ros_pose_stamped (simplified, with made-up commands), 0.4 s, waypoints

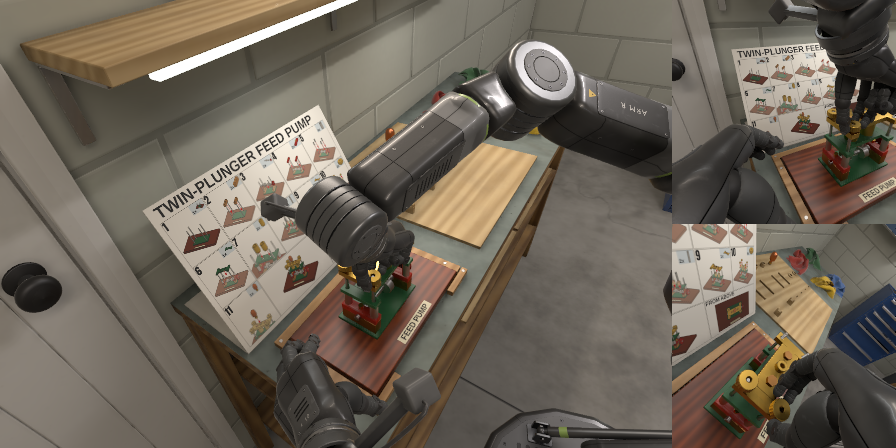R 517 -19 164, 0 0 -100, -19 -98 0, 23, tips 14 27 125, 24 66 125, 6 65 125, -10 43 56, -22 42 51. L 520 139 152, -13 -60 -79, -89 43 -18, 96, tips 15 12 123, 21 -106 124, 4 -106 125, -13 -107 122, -28 -104 102. Base. Camera 426 362 610, 26 -71 -65, -96 -28 -8
right_pose: {position: {x: 0.5175, y: -0.0190, z: 0.1638}, orientation: {x: -0.995, y: 0.096, z: -0.001, w: 0.001}}
right_gripper: {position: 0.0234}
right_thumb: {thumb_x: 0.0141, thumb_y: 0.0272, thumb_z: 0.1245}
right_index: {index_x: 0.0236, index_y: 0.0659, index_z: 0.1252}
right_middle: {middle_x: 0.0062, middle_y: 0.0653, middle_z: 0.1252}
right_ring: {ring_x: -0.0101, ring_y: 0.0431, ring_z: 0.0556}
right_little: {little_x: -0.0221, little_y: 0.0422, little_z: 0.0511}
left_pose: {position: {x: 0.5195, y: 0.1389, z: 0.1517}, orientation: {x: 0.478, y: -0.816, z: 0.240, w: 0.221}}
left_gripper: {position: 0.0960}
left_thumb: {thumb_x: 0.0151, thumb_y: 0.0120, thumb_z: 0.1231}
left_index: {index_x: 0.0211, index_y: -0.1057, index_z: 0.1242}
left_middle: {middle_x: 0.0040, middle_y: -0.1062, middle_z: 0.1253}
left_ring: {ring_x: -0.0125, ring_y: -0.1069, ring_z: 0.1215}
left_little: {little_x: -0.0281, little_y: -0.1044, little_z: 0.1022}
base: {forward: 0.0000, left: 0.0000, turn_left: 0.000}

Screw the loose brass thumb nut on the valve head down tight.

right_pose: {position: {x: 0.5167, y: -0.0183, z: 0.1639}, orientation: {x: -0.996, y: 0.093, z: 0.000, w: -0.002}}
right_gripper: {position: 0.0279}
right_thumb: {thumb_x: 0.0148, thumb_y: 0.0253, thumb_z: 0.1245}
right_index: {index_x: 0.0236, index_y: 0.0672, index_z: 0.1252}
right_middle: {middle_x: 0.0062, middle_y: 0.0675, middle_z: 0.1252}
right_ring: {ring_x: -0.0101, ring_y: 0.0411, ring_z: 0.0596}
right_little: {little_x: -0.0211, little_y: 0.0397, little_z: 0.0547}
left_pose: {position: {x: 0.5189, y: 0.1384, z: 0.1522}, orientation: {x: 0.479, y: -0.816, z: 0.239, w: 0.220}}
base: {forward: -0.0002, left: -0.0002, turn_left: 0.000}
